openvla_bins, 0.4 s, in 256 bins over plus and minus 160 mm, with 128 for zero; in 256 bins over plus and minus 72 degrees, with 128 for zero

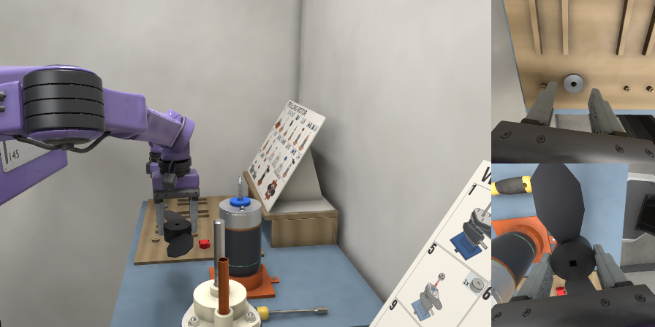R -148 137 913, 0 97 26, -98 5 -21, 59. L -287 108 1444, -1 97 26, -3 26 -96, 49. Base. Camera 535, 0 -97 -26

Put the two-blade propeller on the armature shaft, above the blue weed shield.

160 68 126 128 131 129 133 128 128 128 128 128 128 132 128 128 128
